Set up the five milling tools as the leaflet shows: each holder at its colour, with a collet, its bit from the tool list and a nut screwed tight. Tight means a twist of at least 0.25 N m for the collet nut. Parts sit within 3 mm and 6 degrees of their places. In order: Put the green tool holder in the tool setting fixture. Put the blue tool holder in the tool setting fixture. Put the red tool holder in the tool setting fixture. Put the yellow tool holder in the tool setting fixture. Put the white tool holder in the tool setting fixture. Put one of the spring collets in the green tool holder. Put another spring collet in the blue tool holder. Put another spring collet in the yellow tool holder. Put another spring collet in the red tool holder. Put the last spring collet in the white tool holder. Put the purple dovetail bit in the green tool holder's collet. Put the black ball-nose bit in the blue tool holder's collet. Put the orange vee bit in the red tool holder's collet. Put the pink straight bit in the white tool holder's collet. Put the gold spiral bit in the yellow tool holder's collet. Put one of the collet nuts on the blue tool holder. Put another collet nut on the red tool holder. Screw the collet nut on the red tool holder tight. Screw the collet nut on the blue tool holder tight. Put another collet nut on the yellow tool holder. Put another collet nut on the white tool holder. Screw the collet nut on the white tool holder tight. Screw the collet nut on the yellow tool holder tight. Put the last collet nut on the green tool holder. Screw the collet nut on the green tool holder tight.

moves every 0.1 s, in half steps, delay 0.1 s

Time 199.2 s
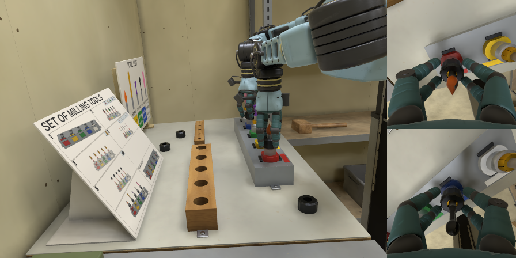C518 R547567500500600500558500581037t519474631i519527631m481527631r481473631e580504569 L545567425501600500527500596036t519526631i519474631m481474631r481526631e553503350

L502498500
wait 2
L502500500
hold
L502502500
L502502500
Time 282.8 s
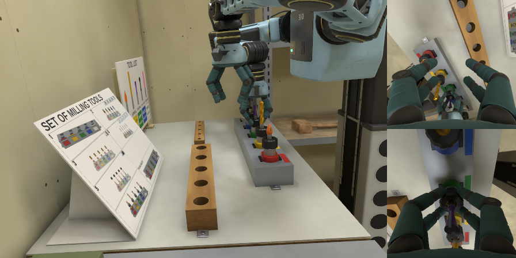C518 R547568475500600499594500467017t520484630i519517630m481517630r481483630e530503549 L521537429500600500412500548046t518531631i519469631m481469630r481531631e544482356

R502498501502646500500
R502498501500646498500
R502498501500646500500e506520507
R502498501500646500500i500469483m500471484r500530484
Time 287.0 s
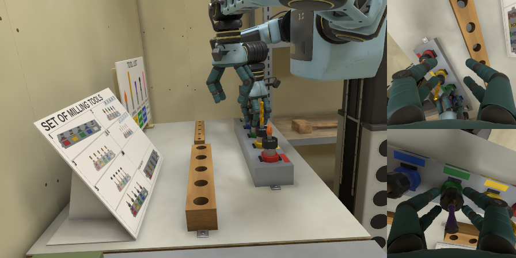C518 R547568475501600500554499416037t518474630i519527631m481527631r481474631e530506550 L521537429500600500412500548046t518531631i519469631m481469630r481531631e544482356

R502500501499362502500
R502498500500362502500
R502498501500362502500
R502498501500362500500
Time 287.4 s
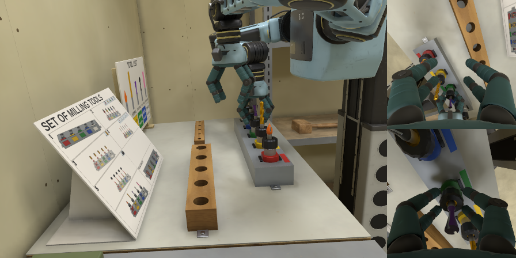C518 R547568475500600500596500473037t518474630i519527631m481527631r481474631e529502549 L521537429500600500412500548046t518531631i519469631m481469630r481531631e544482356

R502500501500370500500e496474499
R502500501500408500500
hold
R500498500
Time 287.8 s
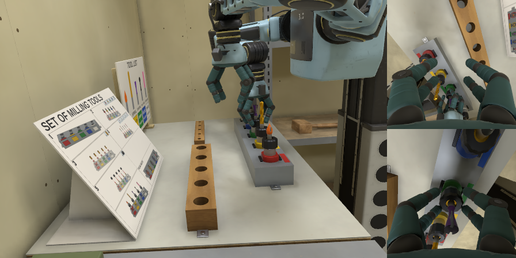C518 R547568475501600500591499541037t518474630i519527631m481527631r481474631e529499548 L521537429500600500412500548046t518531631i519469631m481469630r481531631e543482356

hold
hold
hold
Rt500510500i500490500m500490500r500510500
R502500501498502500500t500506499i500489497m500490498r500511498
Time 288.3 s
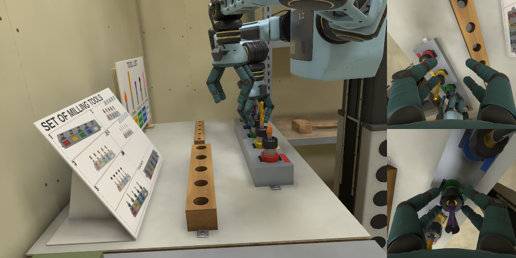C518 R546568475501600500591500542033t518476631i519525631m481525631r481475631e529499548 L521537429500600500412500548046t518531631i519469631m481469630r481531631e544482356

R502500501500506500500t500502500i500496500m500497500r500503500
R502500501500516500500t500499500i500499500m500500501r500501500
R502498501500552500500t500512496i500481493m500482494r500519493
R502500501500592500500t500523490i500466482m500466483r500534482
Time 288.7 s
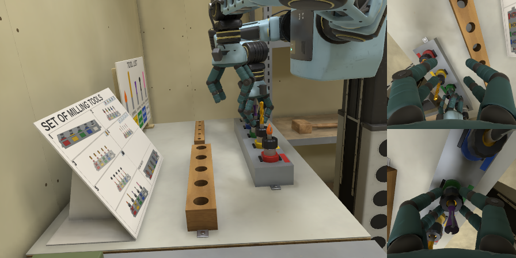C518 R547568475501600500595499532023t518480630i519519630m481520631r481481630e529499549 L521537429500600500412500548046t518531631i519469631m481469630r481531631e544482356

R502500501500622500500t500525488i500463478m500463478r500537478
R502498501500632500500t500524488i500461475m500462475r500539475
R502498501500634500500t499524488i500461473m500461474r500540473
R500498500500636500500r500540474e503518505
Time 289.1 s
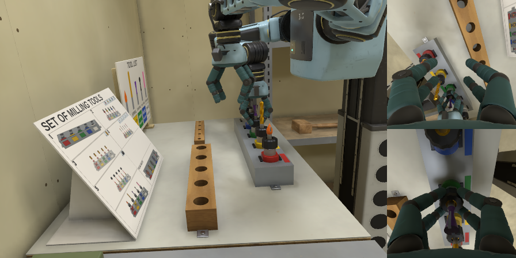C518 R547568475500600499595499468016t520485628i519517630m481517630r481483630e530503550 L521537429500600500412500548046t518531631i519469631m481469630r481531631e544482356

R500498502502636500500i500461474m500462475
R500498502501636498500
R502498501500634500500
R502498501500634500500
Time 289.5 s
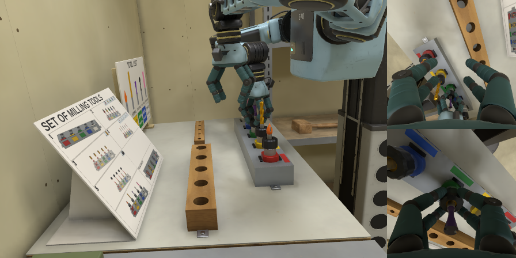C518 R547568475501600500542499409015t520485628i519517630m481516630r481483630e531507550 L521537429500600500412500548046t518531631i519469631m481469630r481531631e544482356

R502498501500636500500
R502498501500636498500e507520502
R502496501500636498500
R502496501500636500500
